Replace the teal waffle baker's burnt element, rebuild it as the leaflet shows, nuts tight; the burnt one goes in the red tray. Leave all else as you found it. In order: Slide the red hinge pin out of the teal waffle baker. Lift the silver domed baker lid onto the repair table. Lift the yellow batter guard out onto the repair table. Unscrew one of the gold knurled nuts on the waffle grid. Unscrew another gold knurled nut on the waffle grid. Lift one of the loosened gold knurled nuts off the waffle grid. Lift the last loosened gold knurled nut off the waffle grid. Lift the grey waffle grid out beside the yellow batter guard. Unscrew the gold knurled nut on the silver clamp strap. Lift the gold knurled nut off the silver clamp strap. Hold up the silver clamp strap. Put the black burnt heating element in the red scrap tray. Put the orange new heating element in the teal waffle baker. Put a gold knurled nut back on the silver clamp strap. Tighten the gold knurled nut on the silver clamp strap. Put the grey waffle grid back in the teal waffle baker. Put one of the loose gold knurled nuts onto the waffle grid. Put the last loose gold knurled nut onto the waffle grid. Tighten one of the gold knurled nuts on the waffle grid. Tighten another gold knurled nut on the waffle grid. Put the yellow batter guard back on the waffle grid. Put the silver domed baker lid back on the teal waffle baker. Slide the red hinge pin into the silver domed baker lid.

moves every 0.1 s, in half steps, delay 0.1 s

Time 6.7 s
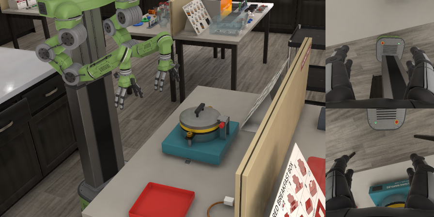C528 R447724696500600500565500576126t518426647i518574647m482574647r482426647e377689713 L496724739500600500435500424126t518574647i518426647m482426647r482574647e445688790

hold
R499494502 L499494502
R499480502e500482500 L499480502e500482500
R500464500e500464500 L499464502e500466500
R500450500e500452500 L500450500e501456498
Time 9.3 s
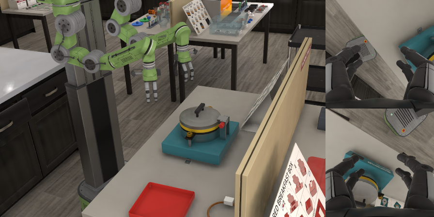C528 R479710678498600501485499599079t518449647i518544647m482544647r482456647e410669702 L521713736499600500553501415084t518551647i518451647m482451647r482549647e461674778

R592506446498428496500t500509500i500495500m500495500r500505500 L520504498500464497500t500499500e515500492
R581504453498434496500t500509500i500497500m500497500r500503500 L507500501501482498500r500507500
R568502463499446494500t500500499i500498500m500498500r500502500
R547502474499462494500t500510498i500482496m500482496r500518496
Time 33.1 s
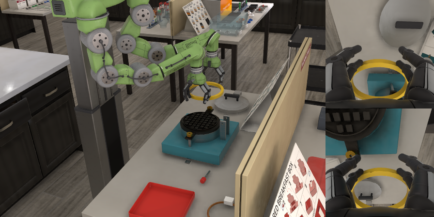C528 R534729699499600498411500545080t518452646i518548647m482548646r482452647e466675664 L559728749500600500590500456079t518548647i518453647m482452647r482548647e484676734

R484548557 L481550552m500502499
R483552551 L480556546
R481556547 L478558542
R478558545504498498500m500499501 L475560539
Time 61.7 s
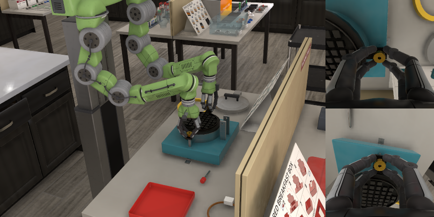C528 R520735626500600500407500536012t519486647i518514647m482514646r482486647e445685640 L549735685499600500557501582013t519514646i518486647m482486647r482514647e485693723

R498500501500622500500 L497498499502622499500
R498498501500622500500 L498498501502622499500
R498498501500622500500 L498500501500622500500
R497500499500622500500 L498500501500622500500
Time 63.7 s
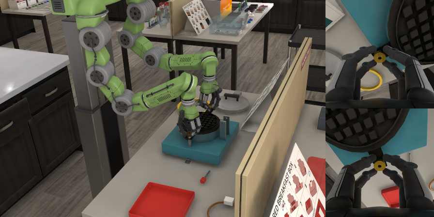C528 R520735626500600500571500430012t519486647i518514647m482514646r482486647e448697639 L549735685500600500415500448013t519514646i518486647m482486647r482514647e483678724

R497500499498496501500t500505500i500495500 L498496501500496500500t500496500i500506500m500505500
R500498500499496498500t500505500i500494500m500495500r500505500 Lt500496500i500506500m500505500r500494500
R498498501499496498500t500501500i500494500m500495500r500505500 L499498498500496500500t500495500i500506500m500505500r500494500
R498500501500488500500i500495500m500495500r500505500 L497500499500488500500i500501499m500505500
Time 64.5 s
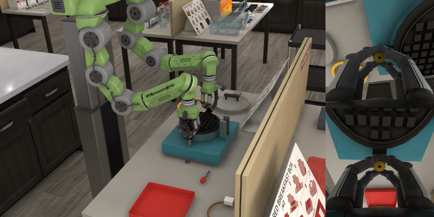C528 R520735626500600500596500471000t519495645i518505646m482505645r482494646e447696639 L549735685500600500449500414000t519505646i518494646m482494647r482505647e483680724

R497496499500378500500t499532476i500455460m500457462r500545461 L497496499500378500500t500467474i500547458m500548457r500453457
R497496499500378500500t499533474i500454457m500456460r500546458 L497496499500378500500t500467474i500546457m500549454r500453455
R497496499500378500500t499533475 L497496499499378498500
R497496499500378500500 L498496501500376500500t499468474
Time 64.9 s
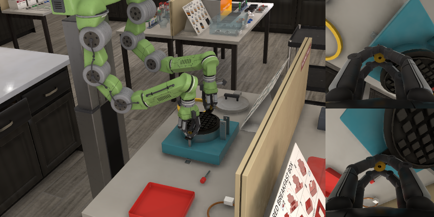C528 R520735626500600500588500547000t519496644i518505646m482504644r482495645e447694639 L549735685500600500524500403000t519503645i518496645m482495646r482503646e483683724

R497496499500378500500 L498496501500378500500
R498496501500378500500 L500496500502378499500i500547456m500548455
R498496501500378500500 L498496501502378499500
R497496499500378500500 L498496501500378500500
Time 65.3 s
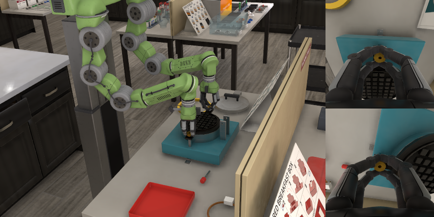C528 R520735626499600501509499600000t519497644i518505646m482504644r482495645e447692639 L549735685500600500595500468000t520502644i518497645m482495646r482503646e483687724

R497496499499378498500 L498496501500378500500t499470476
R498496501499378498500 L498498501500378500500
R497496499500378500500 L498498501500378500500i500548455
R499496498500376500500 L498496501500378500500
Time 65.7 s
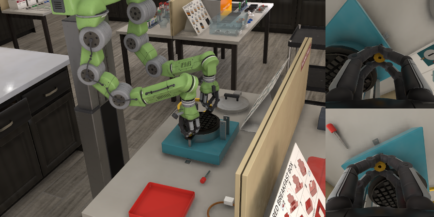C528 R520735626499600500428499570000t519497644i518505646m482504644r482495645e446689639 L549735685500600500585499553000t520501643i518495646m482495646r482503646e484690723

R499496498500376500500 L498498501500376500500t498470477
R500496500499378498500 L498498501500378500500i500549454
R498496501499378498500 L498498501500378500500
R497496499500378500500 L498498501500378500500i500549453
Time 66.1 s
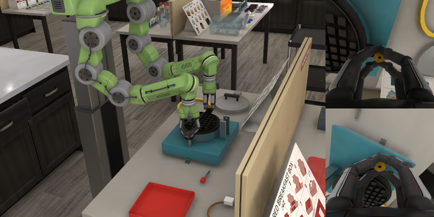C528 R520735626499600500401499488000t519497644i518505646m482504644r482495645e446685640 L549735685500600501512499599000t520501643i518494647m482495646r482503646e485693723

R500496500500378500500 L498498501498378501500
R500496500502378499500 L498498501498378501500
R500496500501378497500 L498498501500378500500
R500496500499378498500 L497498499500378500500
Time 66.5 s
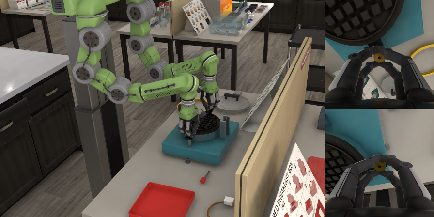C528 R520735626499600500447500415000t519497644i518505646m482504644r482495645e445682640 L549735685499600500431500572000t520501643i518494647m482495646r482503646e486696722

R500496500500378500500 L497498499500378500500
R500496500500384500500 L498498501500384500500
R500496500500426500500 L498498501500426500500
R498496501500472500500
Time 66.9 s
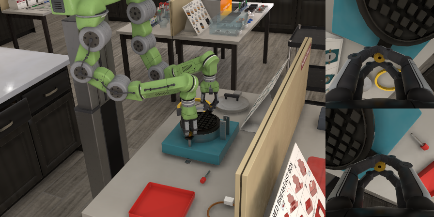C528 R520735626500600499527500404000t519497644i518505646m482504644r482495645e444679640 L549735685500600500400500497000t520501643i518494647m482495646r482504646e487698722

L497498499500496500500t499472479i500548457m500546459r500455459
Rt499528479i500456461m500458464r500544462 Lt499476484i500543466m500541468r500460468
Rt499526481i500458464m500460467r500542465 Lt499477485i500542467m500540469r500461469
Lt498474481i500546461m500544463r500457463
Rt499523484i500461468m500464471r500538470 Lt499479485i500541466m500541468r500460468
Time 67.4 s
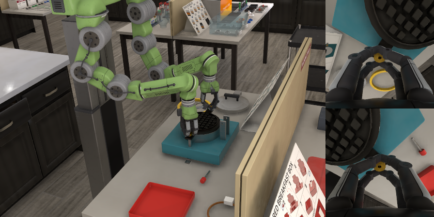C528 R520735626500600499532500405000t519500643i518504646m482504645r482495645e444678640 L549735685499600500400499492000t520499642i518495647m482495646r482504646e487698722

R498496501500502500500t499509495i500477485m500479487r500522486 L498498501500502500500t499492495i500524484m500524485r500477485
R498496501499504498500t499492502i500500497m500501499r500500498 L498498501500504500500t499509503i500501497m500501498r500501498
Rt499486504i500508500m500510502r500491501 L498498501500504500500t499514504i500492499m500492500r500510500
R498498501500528500500r500492501 L497498499500528500500t499513504m500492500
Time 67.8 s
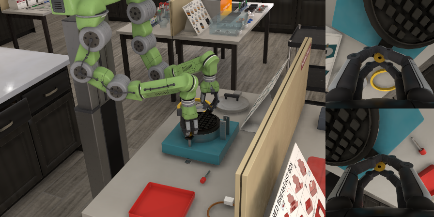C528 R520735626500600499530499405000t519497643i518508646m482505645r482493645e444678640 L549735685499600500400499494000t520503643i518493647m482494646r482506646e487698722

R498498501500574500500t500490504 L497498499500570500500t499510503i500492501r500508501
R498500501500610500500m500504501r500495501 L498498501500602500500r500505501
R498500501500620500500t500499500r500498500 L499498503499612498500t500501500r500502500
R498500501500622500500r500500501 L498500501500614500500
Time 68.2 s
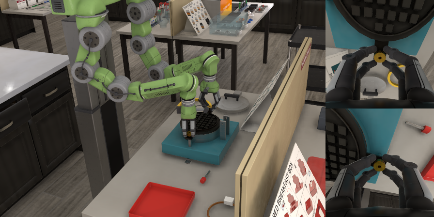C528 R520735626500600499474499403012t519485647i518513646m482514647r482486646e444680640 L549734685499600500411499546013t518515647i518486647m482486646r482514646e487697722

R498498501500620500500t500501500r500501500 L498500501500614500500t500499500i500501500r500499500
R496500502500620500500 L498498501500614500500
R497498499500620500500 L498498501500612500500
R498500501500622500500 L498498501499612498500
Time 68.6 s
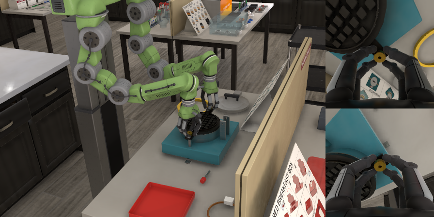C528 R520735626499600500409499458012t519486647i518514646m482514647r482486647e445684640 L549735685499600500473500596012t519514647i518486647m482486646r482514646e486695722

R498498501500622500500 L496500502499614498500
R498500501500620500500 L498498501500614500500i500499500
R498498501500620500500 L497498499500614500500
R498500501500622500500 L497498499500614500500
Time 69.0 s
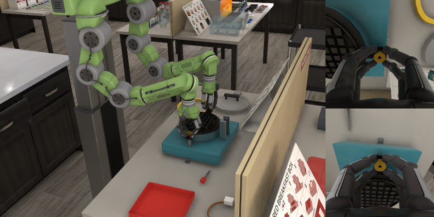C528 R520735626500600500410499544011t519486647i518514646m482514647r482486647e446687639 L549734685500600500553500585012t518514647i518486647m482486646r482514646e485693723

R498498501500622500500 L498498501499614498500
R497498499500620500500 L498498501499614498500
R498500501500620500500 L498500501502614499500
R498500501500622500500 L498498501502614499500
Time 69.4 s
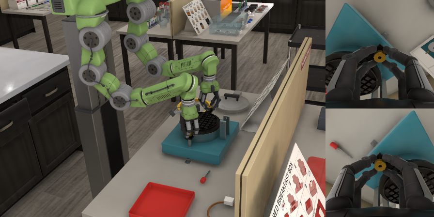C528 R520735626500600500466500594011t519486647i518514646m482514647r482486647e446690639 L549735685500600500596500528012t518514647i518486647m482486646r482514646e485690723

R498500501500622500500e504510498 L498500501500612500500e495472503
R498498501500620500500 L498498501500612500500
R498498501500620500500 L498498501499614498500
R498500501500620500500 L496500500497614499500
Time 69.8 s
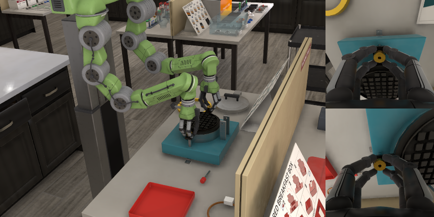C528 R520735626500600500560500580011t519486647i518514646m482514647r482486647e447693639 L549735685500600501580500440012t518514647i518486647m482486646r482514646e484685724

R497498499500620500500 L498498501500614500500
R498498501502622499500 L498498501500614500500
R498500501500622500500 L498498501500612500500
R498500501500622500500 L498498501499614498500
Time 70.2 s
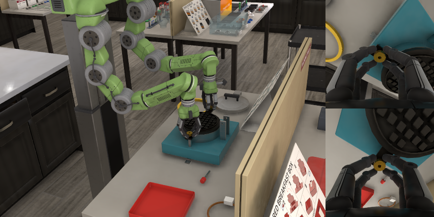C528 R520735626500600500600500504011t519486647i518514646m482514647r482486647e447695639 L549735685500600500510500400012t518514647i518486647m482486646r482514646e483682724

R498498501500620500500 L498498501499614498500
R497498499500594500500 L498500501500588500500
R498498501500548500500 L498498501500544500500
R498498501 L498498501500512500500
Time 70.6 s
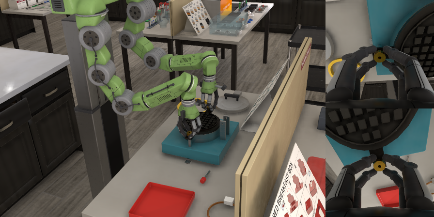C528 R520735626500600500576500436011t519486647i518514646m482514647r482486647e448697639 L549735685500600500443500418012t518514647i518486647m482486646r482514646e483680724

hold
hold
Rt500506500i500496500m500495500r500505500 L498500501t500495500i500505500m500504500r500496500
R498500501500498500500 L498500501500498500500
R498500501500496500500t500506500i500495500m500495500r500505500 L498500501500496500500t500495500i500505500m500504500r500495500
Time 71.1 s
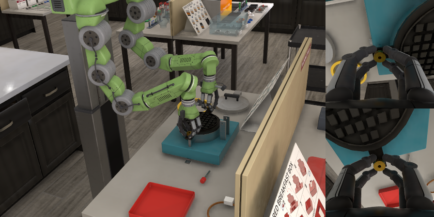C528 R520735626500600500575500434010t519487647i518513646m482514647r482487647e448697639 L549735685500600500442500419011t518513647i518486647m482487646r482513646e483679724

R497498499i500495500m500495500r500505500 L498500501500496500500t500495500i500506500m500505500r500495500
R497498499499496498500t500500499i500495500m500495500r500505500 L498498501500496500500t500495500i500506500m500505500r500495500
R498498501499488498500i500495500m500495500r500505500 L498498501500488500500t500500499m500505500r500495500
R498498501500452500500t500508497i500492496m500492496r500508496 L498498501500452500500t500496498i500505497m500504498r500495498
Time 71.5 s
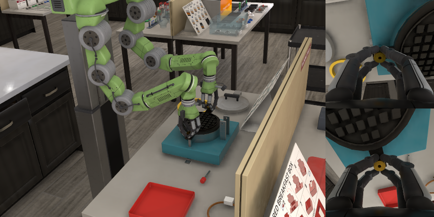C528 R520735626500600500577500436001t519491647i518508647m482508647r482492647e448697639 L549735685500600500444500417000t519508647i518492647m482491647r482508647e483679724

R498498501500412500500t500513495i500486493m500485492r500515492 L498500501500412500500t500491495i500513493m500512494r500488494
R498500501500390500500t500514494i500484490m500483490r500518490 L498500501500390500500t500485493i500518490m500518490r500483490
R498498501500386500500t499514494i500481490m500482490r500519490 L498498501500386500500t500485493i500519490m500519490r500482490
R497498499500386500500t499514493i500479489m500481489r500521489 L497498499500386500500t500487494i500518490m500519490r500481490
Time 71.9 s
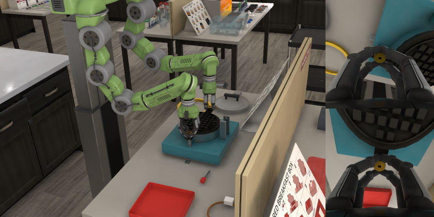C528 R520735626500600500599499485000t519495646i518507646m482505646r482494646e447696639 L549735685500600500495500400000t519504645i518497645m482495645r482504645e483682724

R497498499500386500500t499515493i500478488m500480489r500522488 L497496499502384499500t499486493i500519489m500518490r500482490
R498498501500384500500 L498496501500384500500
R498498501500386500500 L500498500500386500500
R498498501500386500500t499514492m500479488 L498498501500386500500i500520489
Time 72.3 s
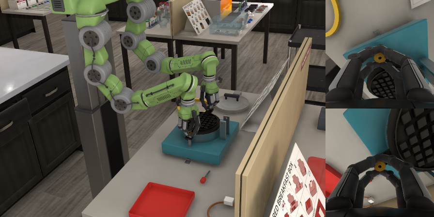C528 R520735626500600501578500563000t519496646i518507646m482505646r482494646e447694639 L549735685500600500570500429000t519504646i518497645m482496645r482503645e483685724

R498498501500386500500 L498496501500384500500
R498498501500386500500 L498498501500384500500m500519489
R498498501500386500500 L498498501500384500500
R498498501499386498500 L498498501500386500500i500520488
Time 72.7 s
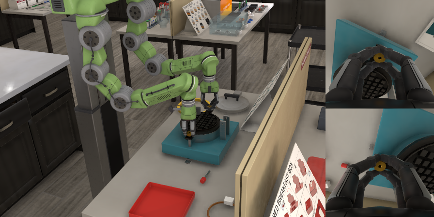C528 R520735626499600501516499599000t519497646i518507646m482505646r482494646e447692639 L549735685500600500600500494000t519504646i518497645m482496645r482502645e484688724

R498498501499384498500 L498498501500386500500
R498498501500384500500 L498498501500384500500
R498498501500386500500 L498498501500384500500
R498498501500386500500 L498498501498386501500
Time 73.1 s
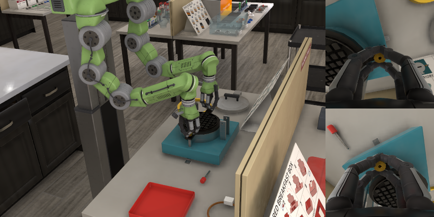C528 R520735626499600500430499571000t519497646i518507646m482505646r482494646e446689639 L549735685500600500563499577000t519504646i518497645m482497644r482503645e485691723

R497498499500386500500 L498498501498386501500m500518490r500481489
R498498501500386500500 L498498501500386500500
R498500501499386498500 L498498501500386500500
R498498501499386498500 L498500501500384500500
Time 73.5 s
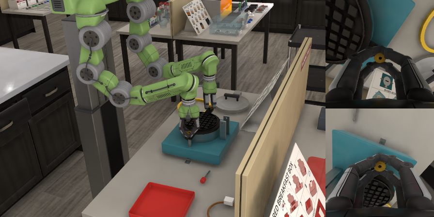C528 R520735626499600500400499497000t519497646i518507646m482505646r482494646e446686640 L549735685500600500485500599000t519504646i518497645m482497644r482503645e485694723

R497498499500386500500 L498500501500384500500
R497498499500386500500 L498498501500386500500
R498498501500394500500 L498498501500394500500
R498498501500432500500 L498498501500432500500
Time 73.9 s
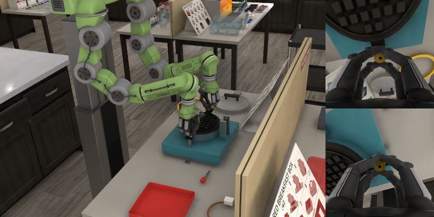C528 R520735626500600499435499424000t519496646i518507646m482505646r482494646e445683640 L549735685500600500417500555000t519504646i518497645m482497644r482503645e486696722

R497498499500474500500e498486501 L498498501500474500500e502504499
R497500499t499512494i500481490m500482491r500519490 Lt499488494i500516492m500514493r500484492
Rt499510495i500484492m500486493r500516492 Lt499490496i500513494m500511495r500487494
Lt499490495r500487493
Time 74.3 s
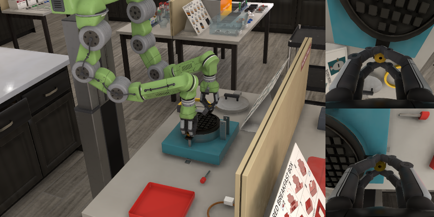C528 R520735626500600499461499408000t519496646i518507646m482505646r482494646e444681640 L549735685500600500404500528000t519504646i518498645m482498644r482504645e486697722

Rr500515492 L498500501500500500500r500487493
R498498501500498500500t500503497i500492495m500493496r500508495 L498500501500498500500t499497497i500505496m500504497r500495496
Rt500490500i500506499m500508500r500494499 Lt499510500i500491500m500490501r500509500
R498498501500496500500t500482501i500515501m500517501r500484501 L497498499500496500500t499519501i500481501m500480502r500519502
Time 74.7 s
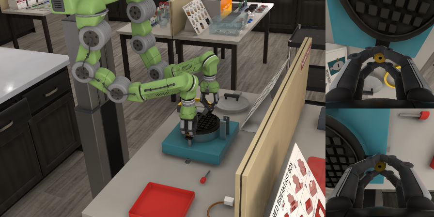C528 R520735626500600499461499408000t519496646i518507646m482505646r482494646e444681640 L549735685500600500404500527000t519504646i518497645m482497644r482503645e486697722

Rt499483501i500516501m500518501r500484501 Lt499520502i500478503m500478503r500521503
Rt499488501i500514501m500515501r500486501 Lt500514501i500480502m500481502r500517502
R500500500t500496500i500506500m500507500r500494500 L499498503t500505500i500492500m500493500r500507500
R505498497500502500500m500502500 L501498511500502500500t500501500i500499500m500499500r500501500
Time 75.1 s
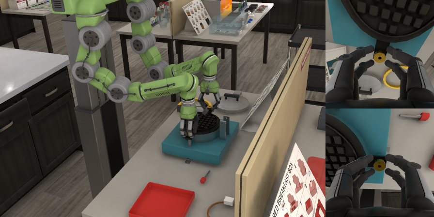C528 R520734626500600499463499407028t518478647i518521646m482522646r482479647e445681640 L549735685500600500403500525030t518523647i518477647m482477647r482522647e487697722

R513498494500504500500 L502498517500504500500t500499500
R516496492 L504498521
R518496491 L504496521
hold
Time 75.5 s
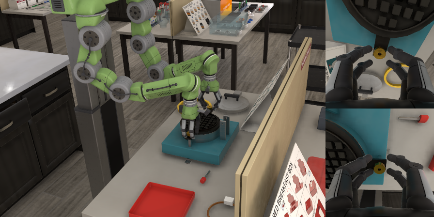C528 R522734625499600499461499408031t519477647i518524646m482524646r482477646e447680639 L550734688500600500404500527032t518524647i518476647m482476647r482524647e486697723

R502498499 L500498504
R498498501
hold
Rt500503500i500498500m500498500r500503500 L498498501500502500500t500497500i500503500m500503500r500497500
R498498501501504497500t500505500i500495500m500492500r500505500 L498498501499504498500t500495500i500505500m500505500r500495500
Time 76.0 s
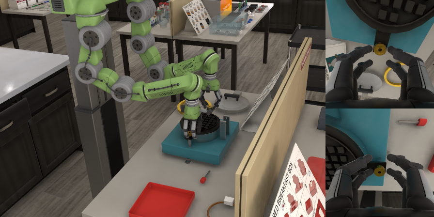C528 R524734624499600499461499408031t519477647i518524646m482524646r482477646e449680639 L550734690500600500404500527032t518524647i518476647m482476647r482523647e486697723

Rt500505500m500494500 L498500501499504498500t500495500i500505500m500505500r500495500
Rt500505500i500495500r500505500 Lt500495500i500505500m500505500r500495500
R496500502500502500500t500505500i500495500m500501500r500500499 Lt500499500i500501500m500505500r500495500
Ri500495500r500500499 Lt500498499i500503499m500501499r500498499
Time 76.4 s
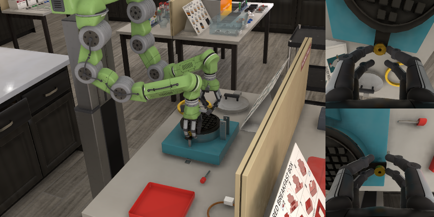C528 R524734624501600500460500409022t519481647i518519646m482520647r482479647e448680639 L551734690500600500404500529024t518520647i518480647m482481647r482519647e486697723

R498498501t500502499i500497499m500495498r500505498 L500498500t500492497i500511496m500509496r500491496
R498490501t500505497i500491496m500487495r500513496 L500492500t500486495i500520492m500516493r500484493
R496484502500502500500t500510495i500484493m500479492r500520493 L496484500t500483493i500524490m500520491r500480491
R490482503500512500500t500512494i500482491m500476490r500524490 L487480504500502500500m500514494r500486494
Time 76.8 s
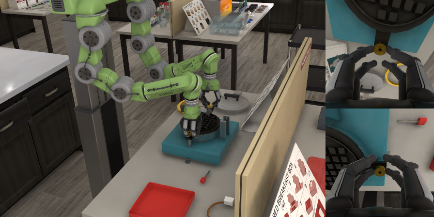C528 R524733624501600500459500409010t519487645i518513645m482519646r482481646e448680639 L551734690500600500404500529021t518519647i518482646m482490643r482509643e486697723

R483484506500526500500i500488494 L476480510500506500500t500482493i500524490m500511495r500489495
R470486512500550500500t500503499i500496498m500481493r500519493 L457482517500510500500
R457486517500574500500t500496502i500505503m500491498r500509498 L442486522500512500500
R447488520500592500500t500493503i500510504m500495499r500504499 L442498522500510500500
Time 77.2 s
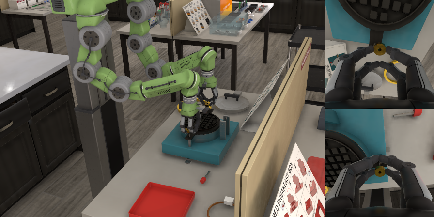C528 R521730625501600500442500419000t519493643i518504641m482518646r482482646e445680640 L546730691500600500406500533020t518518646i518482646m482494642r482505642e482695725

R442494522500600500500 L450518520500508500500
R440506523500602500500t500502499i500498498m500486495r500513495 L457544517501508502500
R444522521501602502500t500510495i500486493m500478491r500522491 L462564514501508502500
R448548521501598502500t500512495i500484492m500476490r500524490 L467570514501508502500
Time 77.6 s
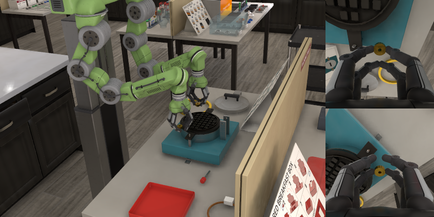C528 R509729630501600499403501476009t519487645i518512645m482519646r482481646e434684642 L535733696501600500408501540020t518518646i518481646m482494642r482505642e472698731

R450570520501592502500i500489495 L467566514500506500500
R455574518500578500500t500503499i500496499m500481492r500519493 L471548510500504500500
R462562514500562500500t500495502i500506503m500491497r500509498 L480530505
R474544511500544500500t500492503i500510504m500495499r500505499 L491512504499502498500
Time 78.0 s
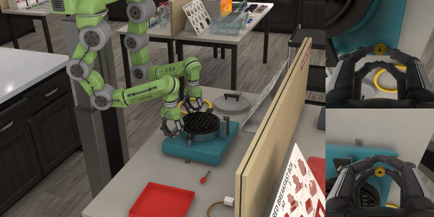C528 R499742634500600499408501540000t519493643i518505641m482518646r482482646e424691643 L529747698500600500410500544020t518518646i518481646m482494642r482505642e464700735

R485528505500526500500r500505499
R495512503500512500500t500502499i500498499m500487495r500514495 L498500501
Rt500510495i500486493m500478491r500522491
Rt500512494i500483492m500476489r500524489
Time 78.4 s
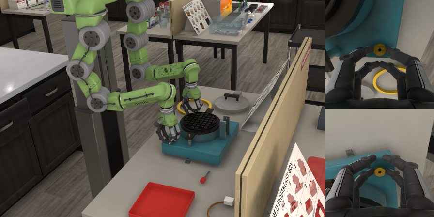C528 R496748635500600499419501559010t519487645i518513645m482519647r482481647e420693644 L528749699501600500410500545020t518518646i518481646m482494642r482505642e462700736

Rt500508497i500488495m500477490r500523490
R497496499t500504499i500495498m500479492r500521492 L498496501t500485494i500521492m500509496r500491496
R497494499t500498500i500501500m500485494r500515494 L498494501t500494498i500509497m500504498r500496498
R498494501t500486503i500515504m500500499r500501499 L498494501t500501500i500499500m500499500r500501500
